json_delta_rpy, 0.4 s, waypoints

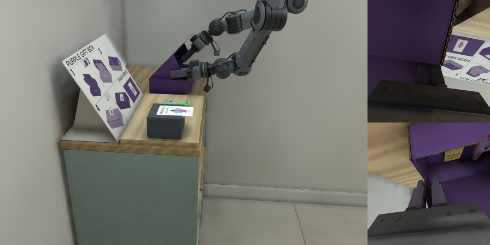R 483 -36 111, 68 15 -72, -18 98 4, 18. L 442 183 99, 96 20 -17, -20 98 1, 6. Base. Camera -179 1496 542, 36 -83 -42, -92 -40 1

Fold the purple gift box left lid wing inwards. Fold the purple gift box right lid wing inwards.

{"right": {"position": {"x": -23.0, "y": -4.7, "z": 24.7}, "rotation": {"roll": -3.4, "pitch": 0.2, "yaw": 4.5}}, "left": {"position": {"x": 0.1, "y": -0.1, "z": -0.3}, "grip": 0.00}, "base": {"forward": 0.0, "left": 0.1, "turn_left": 0.0}}
